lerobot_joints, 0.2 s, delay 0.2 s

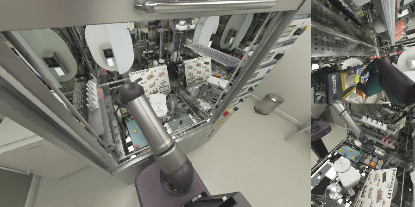R joints -15 55 -4 78 23 3 -58, 730 127 79, 29 -34 -90, 76 65 0, 10, tips 15 27 124, 16 62 126, 7 44 65, -9 42 57, -22 41 52. Torso joints 747. Base. Camera 16 121 784, 63 -29 -72, -42 -91 0
{"j1.pos": -14.7, "j2.pos": 55.3, "j3.pos": -4.4, "j4.pos": 78.0, "j5.pos": 23.3, "j6.pos": 2.7, "j7.pos": -58.3, "grip.pos": 11, "thumb_x.pos": 15.3, "thumb_y.pos": 27.4, "thumb_z.pos": 124.3, "index_x.pos": 15.6, "index_y.pos": 61.5, "index_z.pos": 125.7, "middle_x.pos": 6.6, "middle_y.pos": 44.2, "middle_z.pos": 64.6, "ring_x.pos": -9.4, "ring_y.pos": 42.4, "ring_z.pos": 57.4, "little_x.pos": -22.0, "little_y.pos": 41.0, "little_z.pos": 52.2, "t1.pos": 747.1, "forward.pos": 0.0, "left.pos": 0.0, "turn_left.pos": 0.0}

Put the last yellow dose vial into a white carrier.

{"j1.pos": -16.0, "j2.pos": 50.7, "j3.pos": -6.5, "j4.pos": 80.7, "j5.pos": 23.5, "j6.pos": 5.4, "j7.pos": -57.1, "grip.pos": 26, "thumb_x.pos": 15.3, "thumb_y.pos": 19.0, "thumb_z.pos": 124.3, "index_x.pos": 15.6, "index_y.pos": 74.0, "index_z.pos": 125.7, "middle_x.pos": 6.6, "middle_y.pos": 43.2, "middle_z.pos": 69.6, "ring_x.pos": -9.6, "ring_y.pos": 39.1, "ring_z.pos": 62.2, "little_x.pos": -21.1, "little_y.pos": 37.8, "little_z.pos": 55.9, "t1.pos": 747.2, "forward.pos": -0.1, "left.pos": -0.2, "turn_left.pos": 0.0}
